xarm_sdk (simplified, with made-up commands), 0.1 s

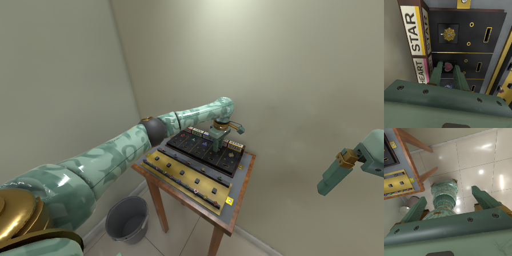R 418 -145 214, 0 0 -100, 0 -100 0, 110. L 633 192 12, 0 0 -100, -98 21 0, 27. Base. Head 32 34. Camera 172 48 435, 70 45 -55, 54 -84 0
right.set_servo_cartesian([417.6, -145.2, 214.3, 180.0, 0.1, 0.0])
right.set_gripper_position(850)
left.set_servo_cartesian([633.3, 192.4, 11.8, 179.8, 0.0, -102.3])
left.set_gripper_position(210)
base.move(0.0, 0.0, 0.0)
head.move(32.4, 33.5)

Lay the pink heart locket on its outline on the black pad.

right.set_servo_cartesian([417.5, -145.1, 214.4, 180.0, 0.0, 0.0])
left.set_servo_cartesian([632.5, 192.7, 18.1, 179.8, 0.0, -102.1])
left.set_gripper_position(209)
